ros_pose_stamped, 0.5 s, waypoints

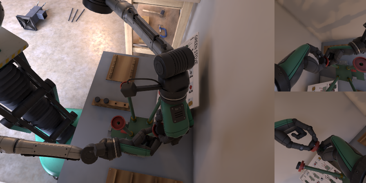R 602 162 346, 12 99 5, 97 -11 -20, 0, tips 17 49 121, 24 54 126, 6 45 120, -10 43 56, -22 42 51. L 614 144 397, -19 7 -98, -79 58 19, 21, tips 18 -30 124, 24 -67 126, 5 -64 125, -10 -41 58, -21 -40 53. Base. Camera 633 -28 883, -26 42 -87, 84 55 2
right_pose: {position: {x: 0.6017, y: 0.1618, z: 0.3460}, orientation: {x: -0.559, y: -0.404, z: -0.492, w: 0.531}}
right_gripper: {position: 0.0000}
right_thumb: {thumb_x: 0.0173, thumb_y: 0.0495, thumb_z: 0.1211}
right_index: {index_x: 0.0245, index_y: 0.0544, index_z: 0.1258}
right_middle: {middle_x: 0.0059, middle_y: 0.0449, middle_z: 0.1200}
right_ring: {ring_x: -0.0100, ring_y: 0.0430, ring_z: 0.0559}
right_little: {little_x: -0.0219, little_y: 0.0419, little_z: 0.0506}
left_pose: {position: {x: 0.6143, y: 0.1437, z: 0.3974}, orientation: {x: 0.454, y: -0.885, z: -0.076, w: 0.066}}
left_gripper: {position: 0.0209}
left_thumb: {thumb_x: 0.0178, thumb_y: -0.0299, thumb_z: 0.1243}
left_index: {index_x: 0.0243, index_y: -0.0671, index_z: 0.1262}
left_middle: {middle_x: 0.0054, middle_y: -0.0643, middle_z: 0.1249}
left_ring: {ring_x: -0.0096, ring_y: -0.0407, ring_z: 0.0580}
left_little: {little_x: -0.0213, little_y: -0.0403, little_z: 0.0528}
base: {forward: 0.0000, left: 0.0000, turn_left: 0.000}

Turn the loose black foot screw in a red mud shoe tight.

right_pose: {position: {x: 0.6031, y: 0.1474, z: 0.3440}, orientation: {x: -0.560, y: -0.400, z: -0.495, w: 0.531}}
right_thumb: {thumb_x: 0.0212, thumb_y: 0.0810, thumb_z: 0.1005}
right_index: {index_x: 0.0181, index_y: 0.0318, index_z: 0.1146}
right_middle: {middle_x: 0.0046, middle_y: 0.0361, middle_z: 0.1145}
right_ring: {ring_x: -0.0102, ring_y: 0.0432, ring_z: 0.0558}
right_little: {little_x: -0.0215, little_y: 0.0419, little_z: 0.0506}
left_pose: {position: {x: 0.6135, y: 0.1421, z: 0.3989}, orientation: {x: 0.201, y: -0.975, z: -0.054, w: 0.084}}
left_gripper: {position: 0.0064}
left_thumb: {thumb_x: 0.0155, thumb_y: -0.0588, thumb_z: 0.1127}
left_index: {index_x: 0.0214, index_y: -0.0464, index_z: 0.1188}
left_middle: {middle_x: 0.0058, middle_y: -0.0509, middle_z: 0.1192}
left_ring: {ring_x: -0.0101, ring_y: -0.0416, ring_z: 0.0568}
left_little: {little_x: -0.0215, little_y: -0.0417, little_z: 0.0510}
base: {forward: 0.0000, left: 0.0001, turn_left: 0.000}
